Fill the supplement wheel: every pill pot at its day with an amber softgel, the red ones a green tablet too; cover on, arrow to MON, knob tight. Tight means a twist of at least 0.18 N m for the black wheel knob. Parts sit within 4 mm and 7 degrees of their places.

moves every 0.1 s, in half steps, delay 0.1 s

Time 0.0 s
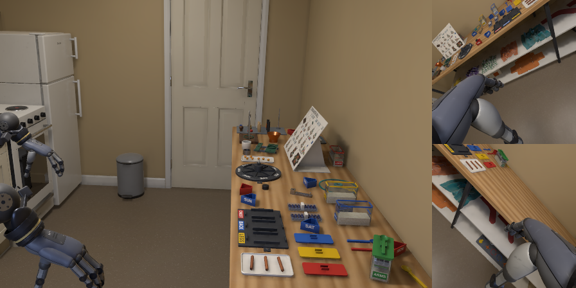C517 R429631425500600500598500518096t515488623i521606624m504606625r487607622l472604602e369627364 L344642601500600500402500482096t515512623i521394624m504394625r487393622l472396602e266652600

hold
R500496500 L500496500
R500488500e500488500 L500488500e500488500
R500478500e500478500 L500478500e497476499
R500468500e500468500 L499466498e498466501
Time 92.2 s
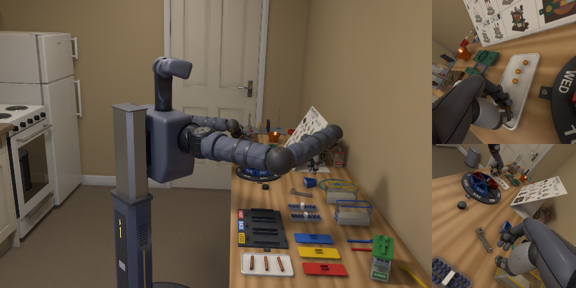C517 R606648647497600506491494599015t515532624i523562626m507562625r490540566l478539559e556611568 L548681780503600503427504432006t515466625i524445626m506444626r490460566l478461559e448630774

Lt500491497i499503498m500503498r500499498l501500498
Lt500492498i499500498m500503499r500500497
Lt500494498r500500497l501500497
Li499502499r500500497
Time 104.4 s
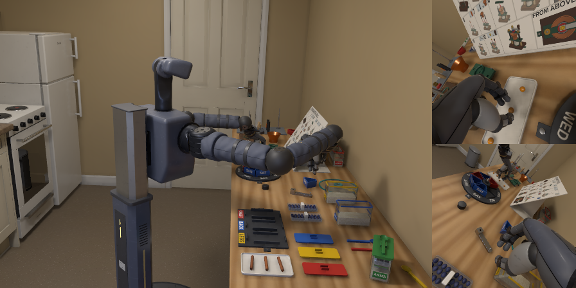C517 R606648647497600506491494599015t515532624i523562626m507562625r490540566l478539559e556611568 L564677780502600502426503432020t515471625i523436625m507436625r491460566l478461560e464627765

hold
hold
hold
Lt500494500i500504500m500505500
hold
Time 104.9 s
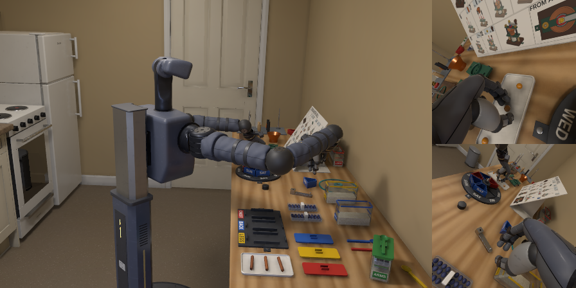C517 R606648647497600506491494599015t515532624i523562626m507562625r490540566l478539559e556611568 L564681780502600503426504433020t515471625i523436625m507436625r491460566l478461560e463629765

Lt500493500i500505500m500505500
Lt500494500i500505500m500506500
Lt500494499i500505500
Lt500499499i500505500m499500499
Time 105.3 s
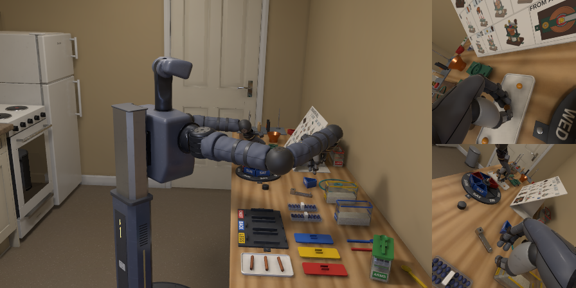C517 R606648647497600506491494599015t515532624i523562626m507562625r490540566l478539559e556611568 L564681780502600503426504433008t515464625i523441625m507441626r491460566l478461560e463629765

Lt500495499i500501500m499503499
Lt500490497i500502499m499505498r500500499l500499499
Lr500500497l501500497
Lt500492498i499502499m500505498l501500497
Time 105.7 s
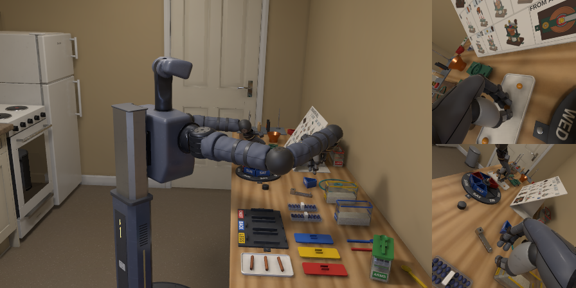C517 R606648647497600506491494599015t515532624i523562626m507562625r490540566l478539559e556611568 L564681780502600503426504433006t515463625i524443626m506442626r491460566l478461559e463629765

Lr500500497l501500497
Li499503499r500500497
hold
L500498500r499499498l500499498
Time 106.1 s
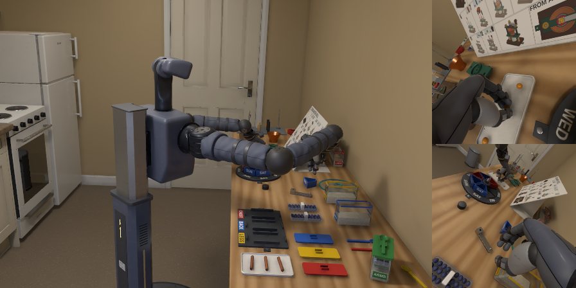C517 R606648647497600506491494599015t515532624i523562626m507562625r490540566l478539559e556611568 L564681780502600503426504433005t516462625i524443626m506442626r491460562l479461556e463629765

L500480500t499492498
L499454498r500499498
L499426485l500499499
L499414464m500506498r500499499e500454506
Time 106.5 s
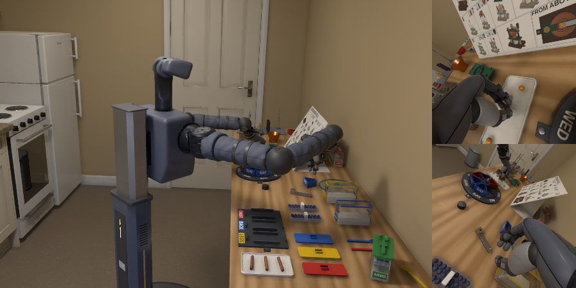C517 R606648647497600506491494599015t515532624i523562626m507562625r490540566l478539559e556611568 L564676780502600503426504433005t515462625i524443626m506442626r490459560l479460554e463627765

L498434426t499492497
L497468394498500501500r499499499
L497490379t499491497i499504498m500506497l500500499
L497496377r500499499
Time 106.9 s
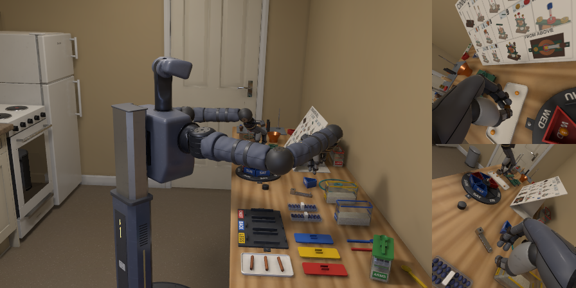C517 R606648647497600506491494599015t515532624i523562626m507562625r490540566l478539559e556611568 L563663766503600503426504433005t515462625i524443626m506442626r490458559l478459553e464621765

L494500376e531496474
L494500376i499503499m500505498
L497500377
L496504382
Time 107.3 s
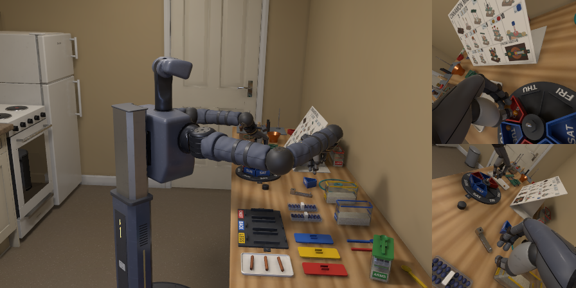C517 R606648647497600506491494599015t515532624i523562626m507562625r490540566l478539559e556611568 L562662739503600503426504432005t515462625i523443625m507442626r490458558l478459552e471620759

L496516403
L497530430
L497538463498500501500
L498538490
